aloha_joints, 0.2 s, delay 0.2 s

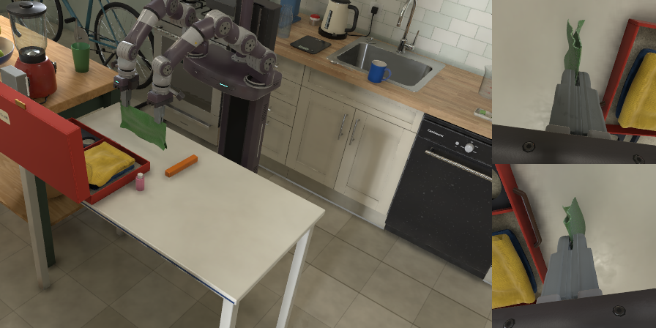R joints -9 47 -1 79 -1 52 -81, 563 -110 969, 4 0 -100, -100 -1 -4, 2. L joints -14 49 -6 81 -1 51 -75, 559 70 971, 6 0 -100, 100 1 6, 2. Torso joints 706. Base. Camera 1836 1296 2048, -69 -43 -58, -60 79 12
[-0.242, 0.862, -0.099, 1.421, -0.022, 0.896, -1.308, 0.03, -0.160, 0.827, -0.020, 1.376, -0.013, 0.913, -1.415, 0.03, 0.706, 0.000, 0.000, 0.000]

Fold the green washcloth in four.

[-0.242, 0.885, -0.076, 1.429, -0.023, 0.842, -1.306, 0.05, -0.160, 0.857, 0.002, 1.374, -0.013, 0.862, -1.414, 0.00, 0.706, 0.000, 0.000, 0.000]
